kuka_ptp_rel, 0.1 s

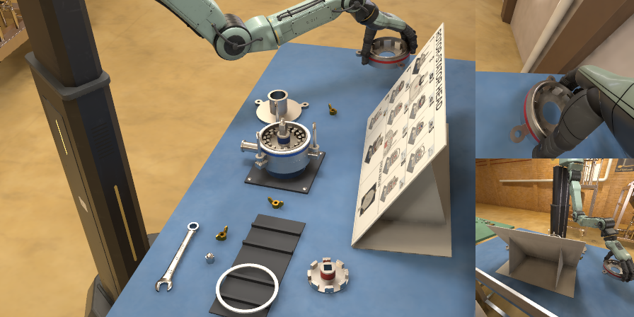R joints 20 29 74 6 -64 -8, 758 -201 100, 5 -1 -100, 98 -21 5, 115, tips 20 -12 147, 28 134 143, 6 132 148, -16 126 145. Torso joints 700. Base. Camera -520 -1422 1110, 40 67 -62, 81 -57 -9

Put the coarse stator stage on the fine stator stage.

PTP_REL {A1 0.26, A2 -1.30, A3 4.13, A4 -1.37, A5 -2.73, A6 2.20}
GRIP(110.5)
